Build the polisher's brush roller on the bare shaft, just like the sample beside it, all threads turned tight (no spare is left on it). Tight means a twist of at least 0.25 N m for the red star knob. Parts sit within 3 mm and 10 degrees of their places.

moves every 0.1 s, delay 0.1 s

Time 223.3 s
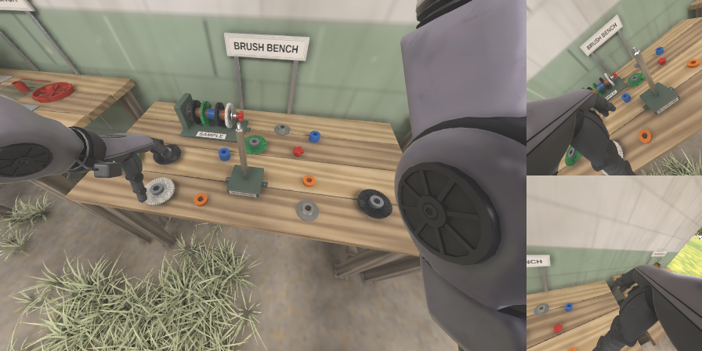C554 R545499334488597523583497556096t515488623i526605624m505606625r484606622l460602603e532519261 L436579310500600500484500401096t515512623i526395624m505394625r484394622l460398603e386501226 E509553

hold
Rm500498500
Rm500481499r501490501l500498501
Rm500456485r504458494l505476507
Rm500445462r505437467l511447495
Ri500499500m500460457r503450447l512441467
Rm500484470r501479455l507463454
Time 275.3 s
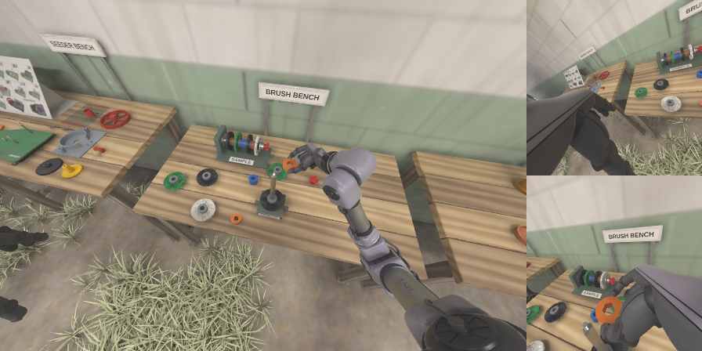C555 R517618344433574506517507598026t515518624i523573625m505545562r488543556l472541550e567646269 L401578258500600500546500411096t515512623i526395624m505394625r484394622l460398603e411501161 E473555

R476514494
R490516497t504519496i498481495
R499515500t504512498i499488497
R500513500t504510499i499490498
R499512500t503513498i499488497
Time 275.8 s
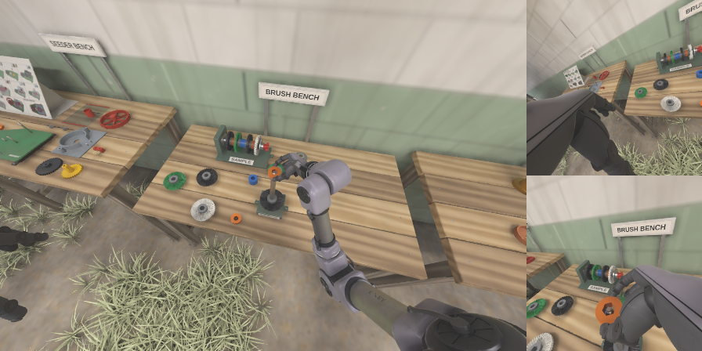C555 R508626342433574506516507598027t516518624i523574625m505545562r488543556l472541550e553649260 L401578258500600500546500411096t515512623i526395624m505394625r484394622l460398603e411501161 E473555

R500510500t501515498i498485497
R501507500t501518497i498483496
Rt501520496i498481495
Rt502522495i498478494
Rt503523494i498477493
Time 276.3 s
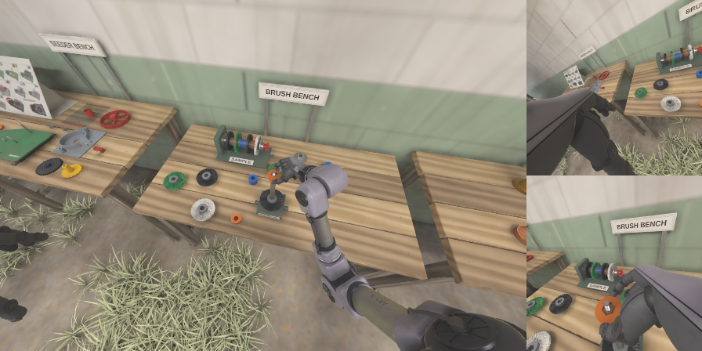C555 R508629342433574506516507598026t515518624i523574625m505545562r488543556l472541550e555650258 L401578258500600500546500411096t515512623i526395624m505394625r484394622l460398603e411501161 E473555

hold
hold
R500512500t503523495
R500525500
R500538499499500500500
R500544500
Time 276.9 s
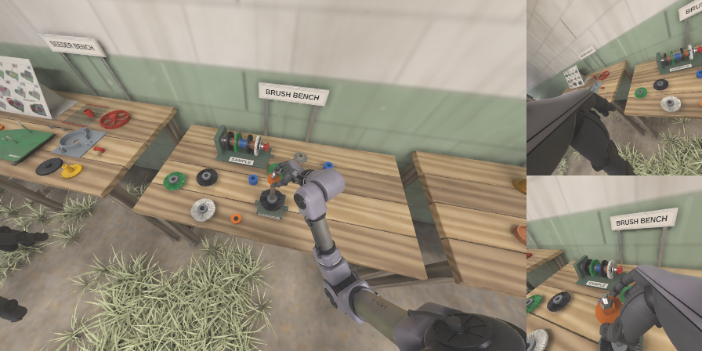C555 R508639342433574505516507598026t515518624i523573625m505545562r488543556l472541550e557652253 L401578258500600500546500411096t515512623i526395624m505394625r484394622l460398603e411501161 E473555

R500548500
R501550499499501500500
R500548499
R500547500
R500537500
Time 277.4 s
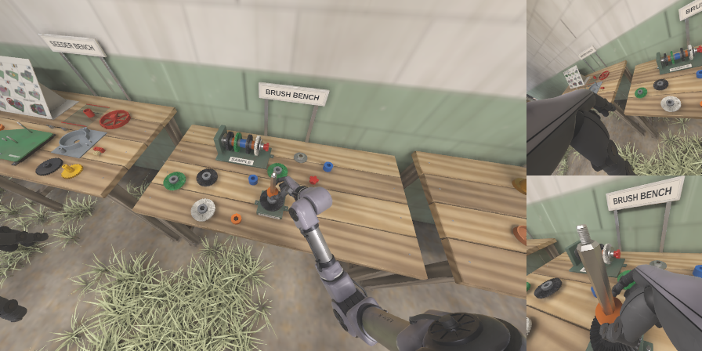C555 R508664342433574505517509598026t515518624i523573625m505545562r488543556l472541550e561654241 L401578258500600500546500411096t515512623i526395624m505394625r484394622l460398603e411501161 E473555

R500525500
R500513500
hold
R501501500499500500500
hold
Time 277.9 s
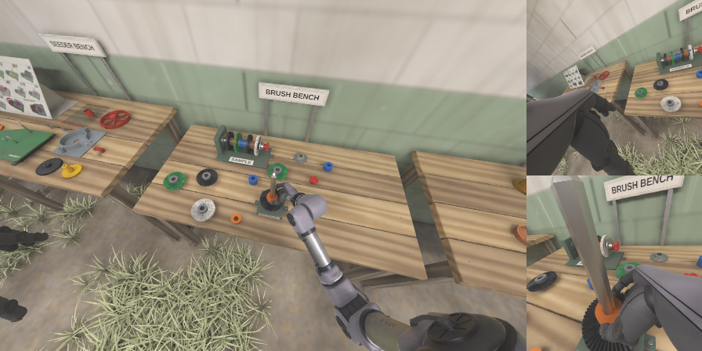C555 R508671342433574505517509598026t516518624i523573625m505545562r488543556l472541550e562654240 L401578258500600500546500411096t515512623i526395624m505394625r484394622l460398603e411501161 E473555

R500500499
Rt502518496i498483496
Rt501506499i500494499
R502500500t500499500i500501500
R508495499
R516490500t500499500
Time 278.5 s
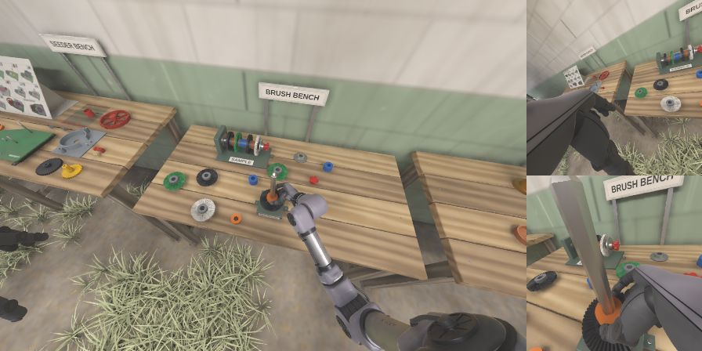C555 R509671342433574504517509598029t515516624i523575625m505545562r488543556l472541550e563654240 L401578258500600500546500411096t515512623i526395624m505394625r484394622l460398603e411501161 E473555

R527486510500501501500t500499500i500499500
R533487522501502502500t500497500i500502500m500499502r500499501l500499501
R529495537501504502500t500494500i501507500m500498506r500499505l501498505
R521504547501505503500t500495500m500498507r500499505l501497505
R516509552501506503500t500497500m500499507r500499505l501498506
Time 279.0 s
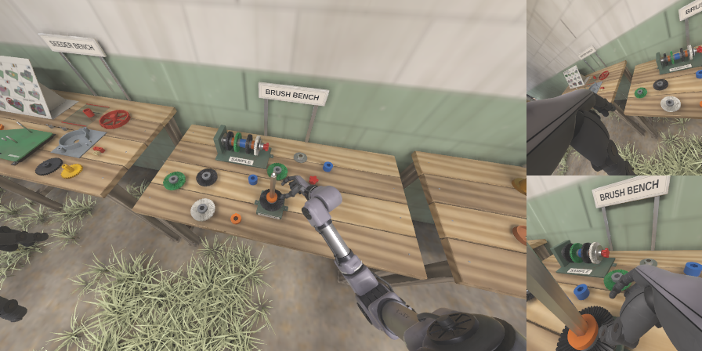C555 R522666353431572508520509597034t515512624i523579625m505544566r488542559l473539554e580650253 L401578258500600500546500411096t515512623i526395624m505394625r484394622l460398603e411501161 E473555

R516510552501506503500m500500506r500499505l500499504
R516511551501506503500r500499504l500500503
R516511550502505503500t500501500r500499503
R512509542502505502500t500501500m500500501l500500501
R509506530501504501500r500499501
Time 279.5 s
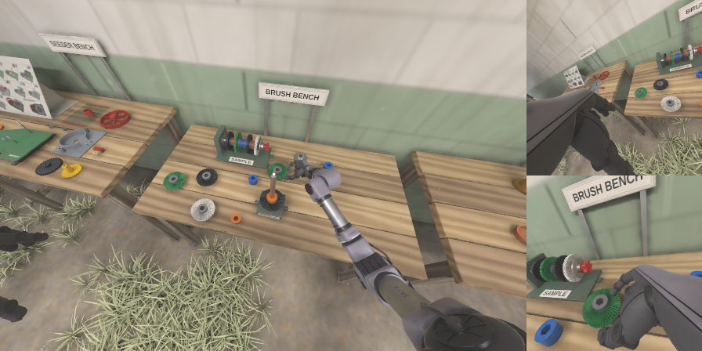C555 R530671380428568515529509595036t515511624i524581625m505543573r489541565l473538559e577643270 L401578258500600500546500411096t515512623i526395624m505394625r484394622l460398603e411501161 E473555

R504504515
hold
hold
hold
hold
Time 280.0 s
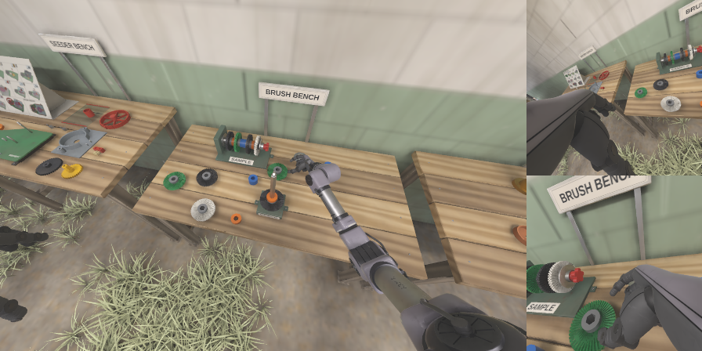C555 R532673386428567517531509595036t515511624i524581625m505543574r489540566l473537559e576642273 L401578258500600500546500411096t515512623i526395624m505394625r484394622l460398603e411501161 E473555

hold
R490507503t500501500i500498500
R480514506t500502500i500497500
R471520509t500510499i499490499m500500499r500500498l500500499
R470524509t500502500i500499500m500500501r500501500l500500501
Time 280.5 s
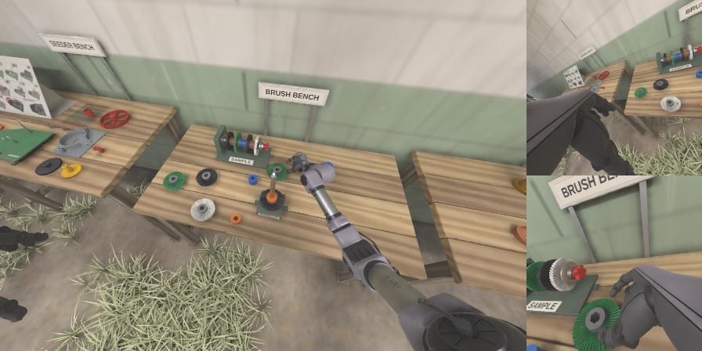C555 R525678388428567517531509595030t515515624i523577625m505543574r489540566l473537559e568642275 L401578258500600500546500411096t515512623i526395624m505394625r484394622l460398603e411501161 E473555

R476524507r500500501l500500501
R484519504r500500501
R493511502
hold
hold
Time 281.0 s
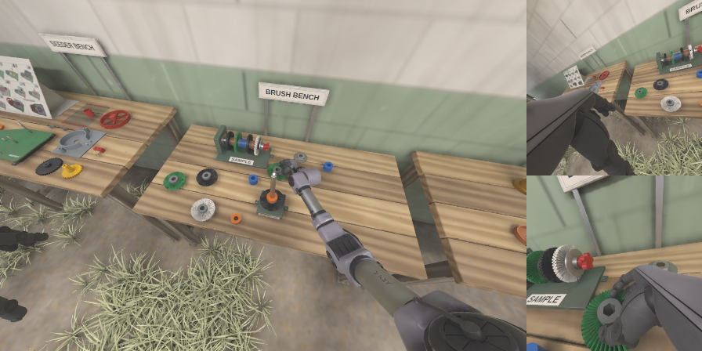C555 R517685390428567517531509595032t516514624i523579625m505543575r489540566l473537560e559641278 L401578258500600500546500411096t515512623i526395624m505394625r484394622l460398603e411501161 E473555

hold
Rt499499500
hold
R501501499t498499500
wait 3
R500502499t499503500i500497500
Rt499507500i499494500
R500503499t499510500i499491500
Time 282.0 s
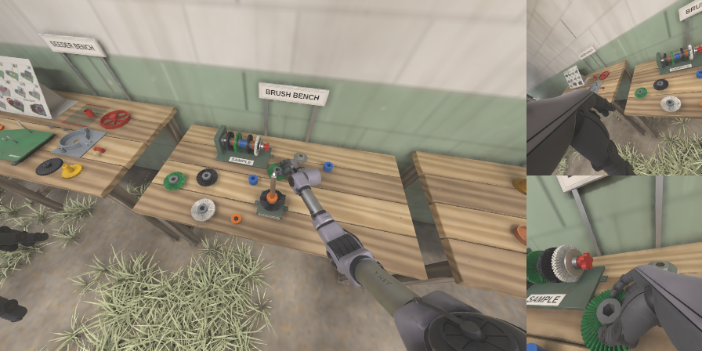C555 R518686390428567518531509595031t516514624i523577625m505543575r489540566l473537560e559641278 L401578258500600500546500411096t515512623i526395624m505394625r484394622l460398603e411501161 E473555

Rt499504500i500497500m500500499l500500499
Rt499512498i499490498m500500497r500500498l500500498
Rt500520495i499482495r500500497l500500497
Rt500522495i499480495m500500497r500500497
R500500499t499522495i498478494m500500497r500500497l500500497
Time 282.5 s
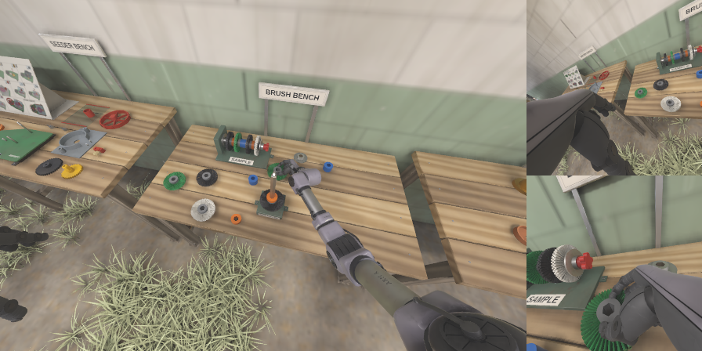C555 R518686390428567518531509595022t517521624i523572625m505543572r489540564l473537558e559641278 L401578258500600500546500411096t515512623i526395624m505394625r484394622l460398603e411501161 E473555

R500490498t500522495i498477494m500500497r500500497
R500476497500499500500m500500497r500500497l500500498
R499461495500495500500t504518496i498482495m500500497r500500497l500500498
R498452492500490500500t505516497i499484496m500500497r500501497l500501498
R497450487500485500500t505519496i498482495m500500497r500501497l500501498
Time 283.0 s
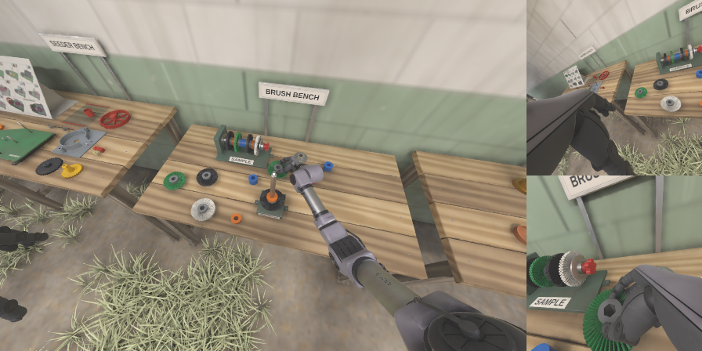C555 R517674388427567514527509596022t513521624i523571625m505543567r489540559l473538554e564641277 L401578258500600500546500411096t515512623i526395624m505394625r484394622l460398603e411501161 E473555

R497453484500482500500t505521495i498479494m500500497l500501498
R496453483500481501500t504522494i498478493m500501498r500501498
R496452483500481501500m500501498l500501499
R496452483500481501500m500501499r500502499l500501499
R496453483500481500500
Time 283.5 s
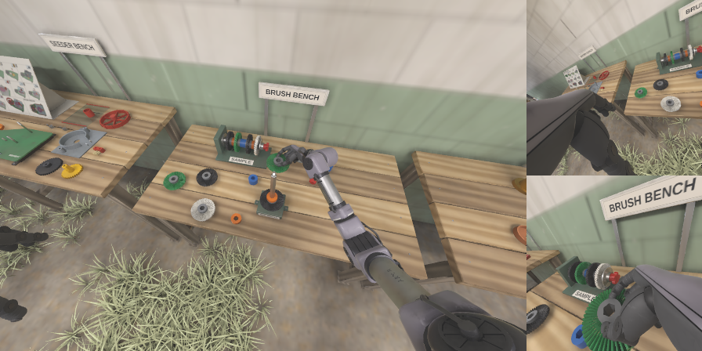C555 R516650379426567492497509600022t514521624i523571625m505544563r488542556l472539552e575636282 L401578258500600500546500411096t515512623i526395624m505394625r484394622l460398603e411501161 E473555

R496452483500481500500
R496452483500481501500t505522495l500501500
R495452482500481501500
R495454481500482500500
R493459474500483500500
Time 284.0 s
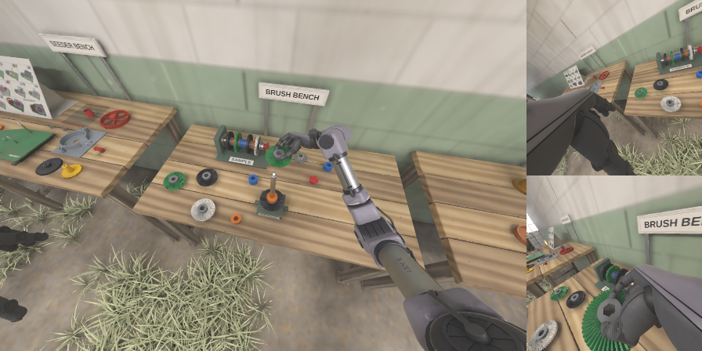C555 R514626368433567468465509593022t515520624i523571625m505545563r488543555l472540551e580627292 L401578258500600500546500411096t515512623i526395624m505394625r484394622l460398603e411501161 E473555

R492467466499486500500
R491482458499492501500
R490495455499496501500
R491501460
R493501472
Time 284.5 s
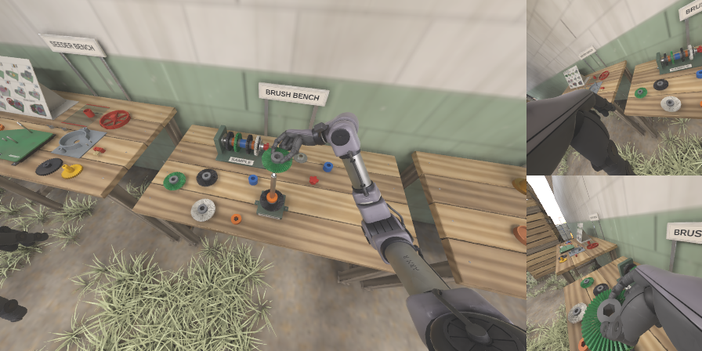C555 R509615348439567457450509586023t515520624i523571625m505545563r488543555l472540551e586628288 L401578258500600500546500411096t515512623i526395624m505394625r484394622l460398603e411501161 E473555

R497500486
hold
R500499500500500500500
Rt505523495
hold
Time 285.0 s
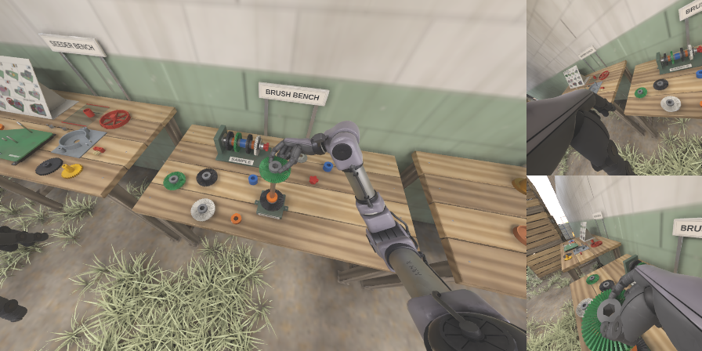C555 R508615343439567457450509586022t515520624i523571625m505545563r488543555l472540551e587629286 L401578258500600500546500411096t515512623i526395624m505394625r484394622l460398603e411501161 E473555

hold
hold
hold
hold
R499500501
hold
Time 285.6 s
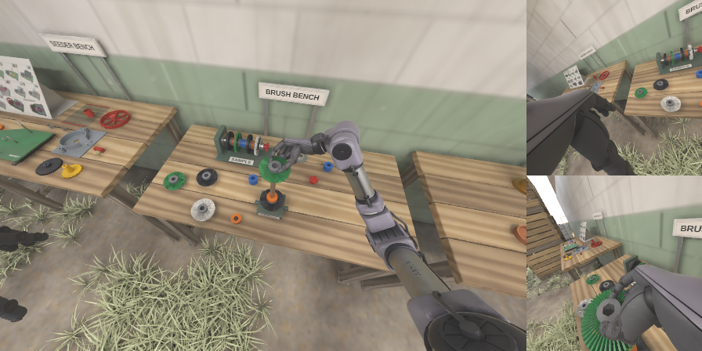C555 R508615343439567457450509586023t517520624i523571625m505545563r488543555l472540551e587629286 L401578258500600500546500411096t515512623i526395624m505394625r484394622l460398603e411501161 E473555

hold
hold
R501505500499501500500
R501511500498502500500
R500514500499502500500
R500515500
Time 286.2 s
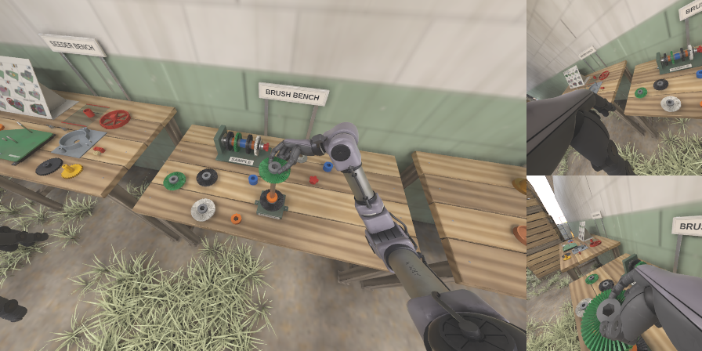C555 R508618343439566457451511587023t517520624i523571625m505545563r488543555l472540551e587631284 L401578258500600500546500411096t515512623i526395624m505394625r484394622l460398603e411501161 E473555

R500514500
R500512500
R500507500
hold
R500500500
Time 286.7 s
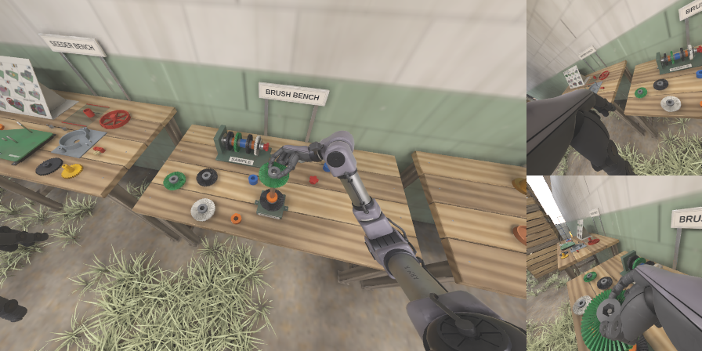C555 R508624343438566458451510587023t517520624i523571625m505545563r488543555l472540551e587633282 L401578258500600500546500411096t515512623i526395624m505394625r484394622l460398603e411501161 E473555

hold
hold
R500510500
R500522500
R500534500
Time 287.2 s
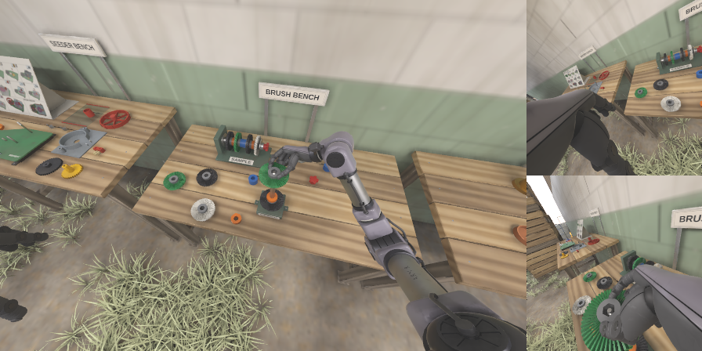C555 R508626343438567458451510587023t517520624i523571625m505545563r488543555l472540551e586635280 L401578258500600500546500411096t515512623i526395624m505394625r484394622l460398603e411501161 E473555

R500542500
R500545500500500501500
R500545500
R500545500
R500542500
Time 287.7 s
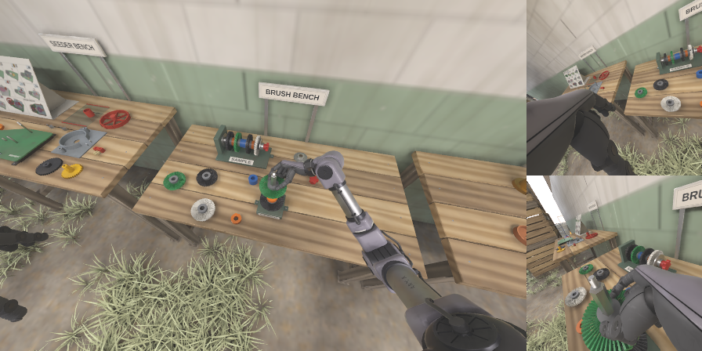C555 R508649343438566457451510587023t517520624i523571625m505545563r488543555l472540551e584641271 L401578258500600500546500411096t515512623i526395624m505394625r484394622l460398603e411501161 E473555

R500534500
R500524500
R500511500
Rt504519495i498481494
Rt503517496i498484495
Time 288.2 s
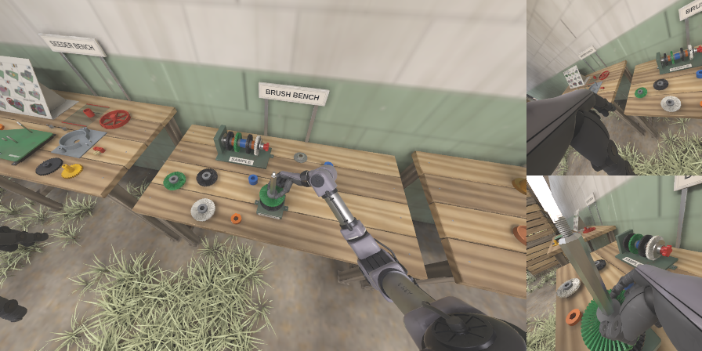C555 R508662343438566458451510587023t517520624i523571625m505545563r488543555l472540551e582643268 L401578258500600500546500411096t515512623i526395624m505394625r484394622l460398603e411501161 E473555

Rt503520496i498481495
Rt502516497i498485496
R501501500t501505499i500495499
R502500501t500499500i500501500
R507496504
R514490509499501500500t500499500
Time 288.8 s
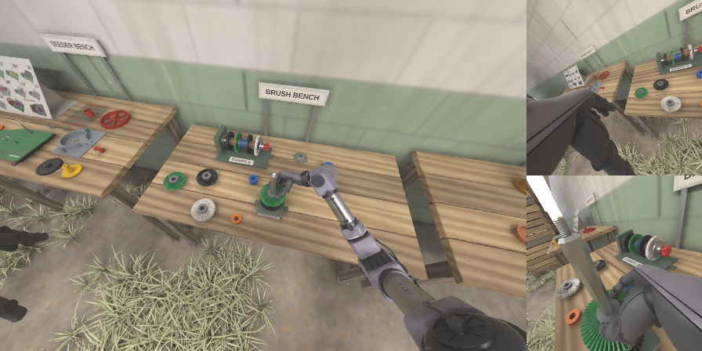C555 R509661344438566458451510587026t517518625i523573625m505545563r488543555l472540551e583643269 L401578258500600500546500411096t515512623i526395624m505394625r484394622l460398603e411501161 E473555

R527485517500504500500i500501500
R538485522500507500500t499497500i500503500m500499502r500499502l500499502
R544495522500512500500t499494500i501507500m500499506r500499505l500499504
R546504521500517500500t499492500i501509500m500498507r500499505l500499504
R545510519500519500500t499494500m500500506r500499505l500499504
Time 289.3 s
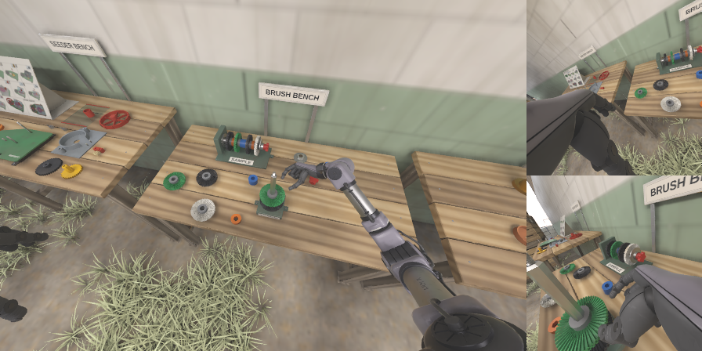C555 R528657354431566469467510594033t516513624i523580625m505543568r488542560l472539555e601633271 L401578258500600500546500411096t515512623i526395624m505394625r484394622l460398603e411501161 E473555

R544510518500520500500m500500505r500499505l500499504
R544510519501520501500t499499500m500501504r500499504l500499503
R544510519501519501500r500499503l500499502
R543510518500519500500
R544510519500520500500
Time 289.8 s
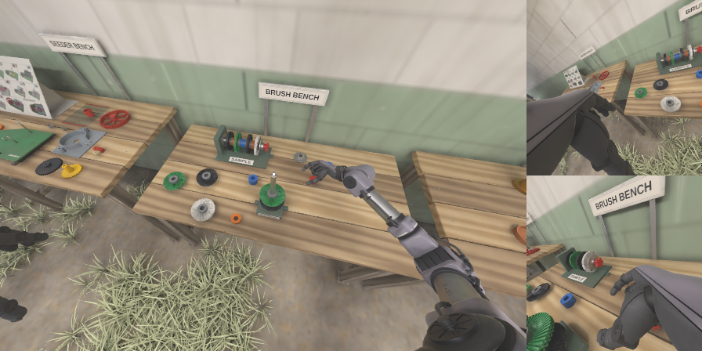C555 R551662365424565495501510600039t515509624i524583625m505544574r489540565l473538559e615625266 L401578258500600500546500411096t515512623i526395624m505394625r484394622l460398603e411501161 E473555

R544510519500520500500
R544510518500519500500
R543510519501519500500
R543511519501520500500
R542511519500520500500
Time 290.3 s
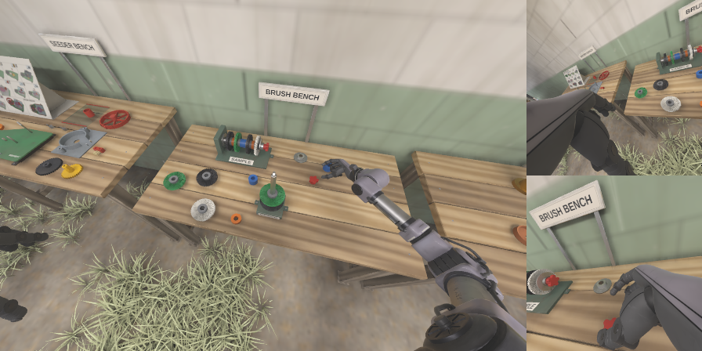C555 R575667377427565522536509593039t515509624i524583625m505544574r489540566l473538559e619623263 L401578258500600500546500411096t515512623i526395624m505394625r484394622l460398603e411501161 E473555

R541510519500520500500
R542510520501520500500
R539510518501518500500
R532509515500515500500
R524506512500512500500
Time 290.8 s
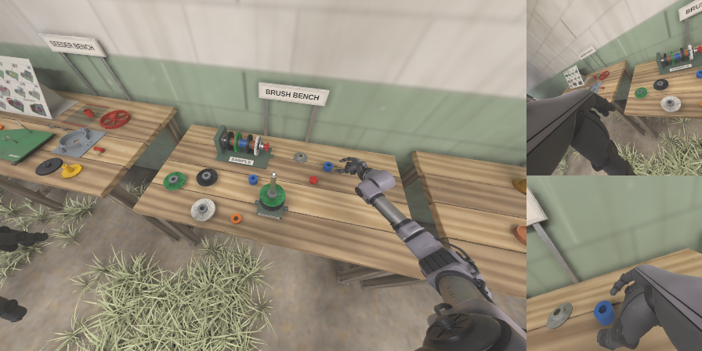C555 R596672387437564544563509577039t515509624i524583625m505544574r489540566l473538559e614626265 L401578258500600500546500411096t515512623i526395624m505394625r484394622l460398603e411501161 E473555

R513504507500507500500
hold
hold
hold
hold
R492508506t500502500i500498500
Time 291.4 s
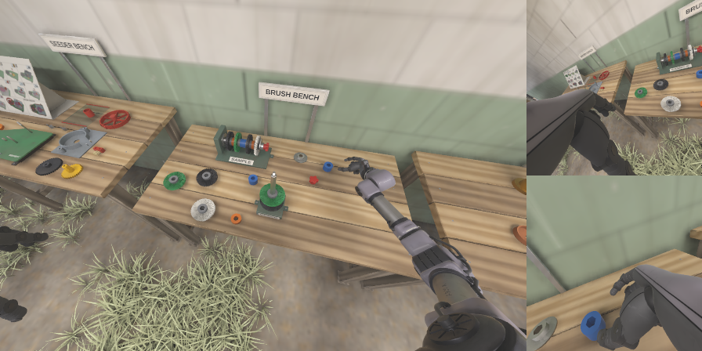C555 R599673389440564548568509573039t515509624i524583625m505544574r489540566l473538559e613627266 L401578258500600500546500411096t515512623i526395624m505394625r484394622l460398603e411501161 E473555

R484516513t500505500i499494500
R476524518t499500500i500498500
R474527519500501500500t500502500i500497500
R480526514t500499500i500502500
R486521509
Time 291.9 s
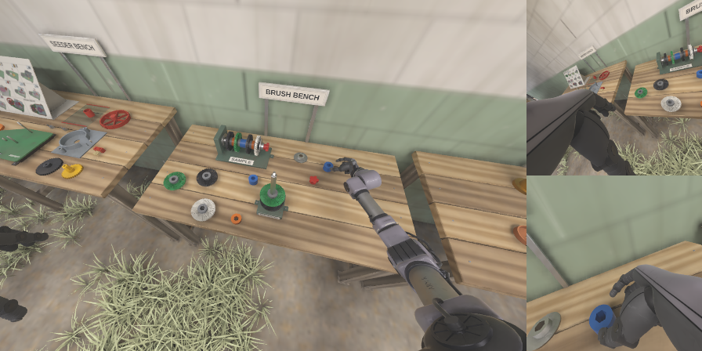C555 R590683396440564548568510573034t515512624i523579625m505544574r489540566l473538559e594634275 L401578258500600500546500411096t515512623i526395624m505394625r484394622l460398603e411501161 E473555

R494512504
hold
R501500500
hold
hold
